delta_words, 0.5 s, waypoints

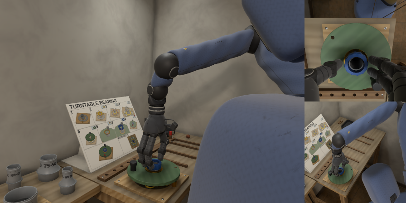R 22 329 727, 0 100 -1, -58 0 -81, 59, tips 0 -41 176, 15 40 178, -15 40 178. Base. Camera 417, 1 15 99, 100 -4 0

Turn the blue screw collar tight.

R left 2 down 1 away 1 ccw 56 open 1t500500500i500500500m500499501 B500500500
